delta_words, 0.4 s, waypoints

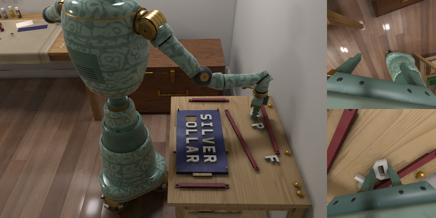R 422 1027 1132, 0 100 1, 47 -1 88, 37. L -440 982 1786, 0 100 0, 85 0 -53, 110. Base. Camera 1055, -3 65 76, 100 5 0

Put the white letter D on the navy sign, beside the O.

R left 60 up 38 near 2 ccw 5 close 37 L right 0
